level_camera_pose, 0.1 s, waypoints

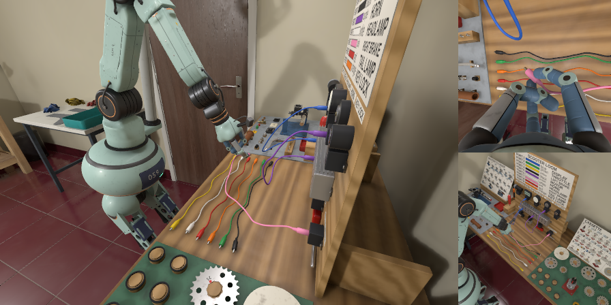R 40 360 644, 48 88 4, -73 43 -53, 18, tips 0 28 102, 11 0 144, -11 0 143. Base. Camera 1305, -2 48 88, 100 4 0
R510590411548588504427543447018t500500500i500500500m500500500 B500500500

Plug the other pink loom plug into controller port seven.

R514580406552583482422538449003i482498490m518499491
